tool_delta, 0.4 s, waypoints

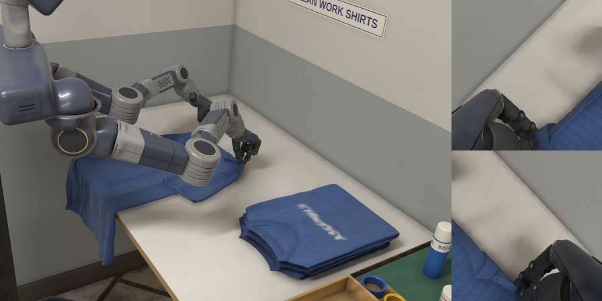R 109 854 1528, 0 100 0, 70 0 71, 0, tips 15 41 125, 24 50 126, 6 51 125, -10 43 56, -22 42 51. L -10 853 1731, 1 100 0, -93 1 -36, 0, tips 14 -39 125, 25 -48 125, 6 -50 126, -10 -43 56, -22 -42 51. Base. Camera 1692, 3 47 88, 100 -7 0

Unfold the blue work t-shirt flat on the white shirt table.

R500500500500500500500t506540477i494480490m498482488r500500500l500500501 L500500500t506460477i492519490m497520486r500500500l500500500 B581498498
